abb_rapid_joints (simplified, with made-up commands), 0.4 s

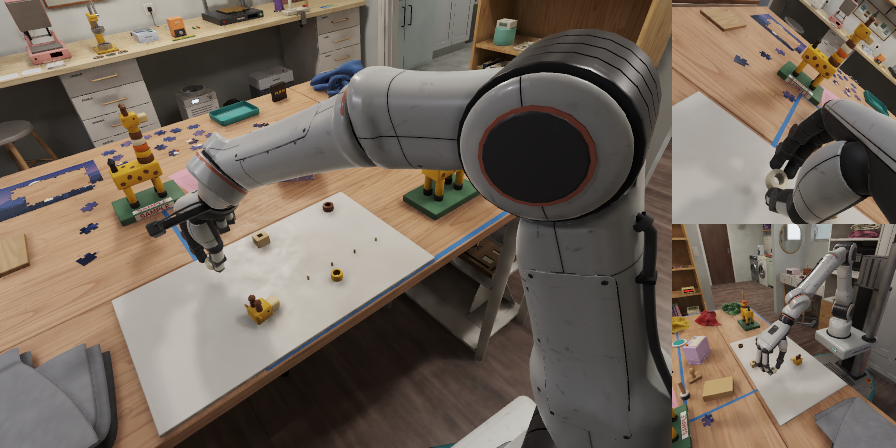R joints -23 14 103 -25 30 19, 666 247 67, 4 2 -100, 98 17 4, 22, tips 21 44 177, 34 87 178, 9 87 177, -14 58 82, -30 58 74. Torso joints 286. Base. Camera 36 286 586, 69 -36 -63, -50 -86 -7
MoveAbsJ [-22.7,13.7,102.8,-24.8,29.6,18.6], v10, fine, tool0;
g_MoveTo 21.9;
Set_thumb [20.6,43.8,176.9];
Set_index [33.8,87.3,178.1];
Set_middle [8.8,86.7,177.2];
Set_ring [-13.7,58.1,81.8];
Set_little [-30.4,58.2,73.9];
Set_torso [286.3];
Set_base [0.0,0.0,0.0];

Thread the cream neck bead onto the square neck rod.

MoveAbsJ [-12.7,6.7,106.7,-12.3,31.7,-1.3], v300, fine, tool0;
g_MoveTo 7.4;
Set_thumb [22.1,60.4,171.9];
Set_index [32.1,78.9,175.3];
Set_middle [8.6,81.2,175.3];
Set_ring [-14.7,60.3,79.1];
Set_little [-30.4,59.0,71.9];
Set_base [0.1,0.0,0.0];
